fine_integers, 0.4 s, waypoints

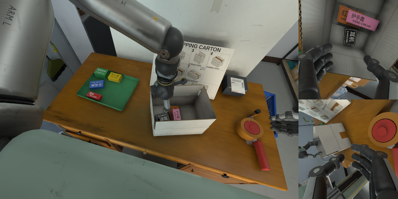R 459 -422 203, 16 75 -64, -13 -62 -77, 15, tips 0 -18 145, 23 15 146, 0 15 147, -23 15 146. L 435 41 187, 0 -1 -100, -86 -51 1, 69, tips 0 44 144, 23 -43 147, 0 -43 147, -23 -43 146. Base. Head 15 57. Camera 121 15 696, 52 15 -84, 26 -96 0
45866,-42202,20265,-22516,2323,-1127,1486,0,-1755,14537,2303,1467,14643,0,1501,14666,-2303,1465,14634,43453,4148,18745,27180,-15559,12,6923,0,4414,14438,2303,-4283,14656,0,-4280,14654,-2303,-4256,14646,0,0,0,2680,9985

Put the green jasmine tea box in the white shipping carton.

45926,-42091,20310,-22534,2325,-1135,1481,0,-1712,14523,2303,1500,14655,0,1535,14677,-2303,1498,14646,48809,15242,22929,29953,-7912,-247,7038,0,4464,14439,2303,-4365,14654,0,-4362,14652,-2303,-4299,14647,6,-2,1,2658,9975
